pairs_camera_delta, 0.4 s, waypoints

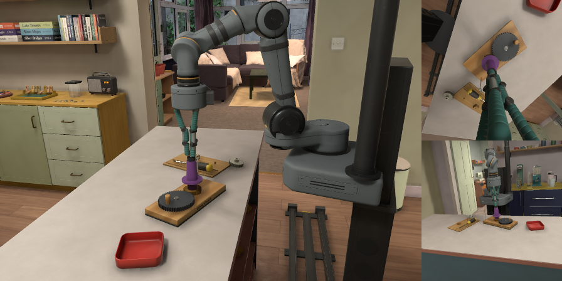R -59 33 1010, 2 95 32, -51 28 -81, 7. Base. Camera 520, -2 -94 -33

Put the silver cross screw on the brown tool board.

position x=-1 y=-31 z=+7 rotation rx=-0.1 ry=+0.2 rz=+0.0 grip=-7 | base forward=+0 left=+1 turn_left=+0.0
